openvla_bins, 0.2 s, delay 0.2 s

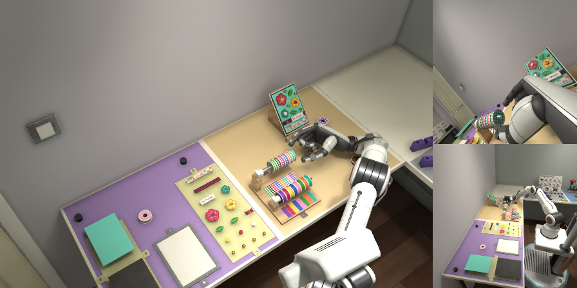R 309 23 1597, -84 49 -23, -54 -75 37, 33, tips 21 29 177, 21 104 178, 9 62 103, -14 57 90, -31 55 82. Base. Camera 2147, 0 -64 -77

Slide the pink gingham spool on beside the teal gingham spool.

117 129 112 145 129 115 61 128 128 128 128 128 128 128 128 128 128 128 128 128 128 128 128 128 128
